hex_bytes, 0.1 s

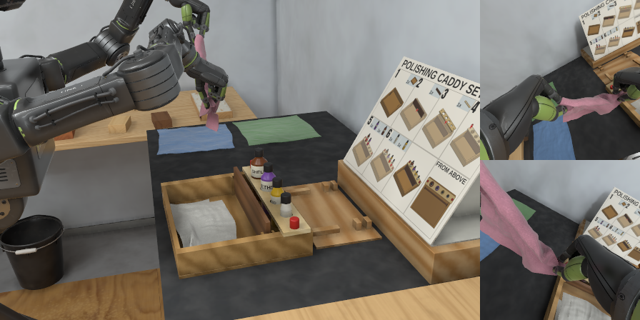R -90 355 1236, -7 96 25, 97 1 25, 0, tips 15 37 125, 16 52 126, 6 45 63, -10 43 57, -22 42 52. L -124 219 1393, 4 98 -21, -98 -1 -21, 0, tips 15 -38 125, 17 -52 126, 6 -45 63, -10 -43 56, -22 -42 51. Base. Camera 591, -2 39 92, 100 5 0

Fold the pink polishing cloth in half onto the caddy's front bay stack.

800800800800800800C537FA7938057F387B8008007F781E8017F782E7FA80380E800800800800800800FFF800800800800800800800800800800800800800800800800800800
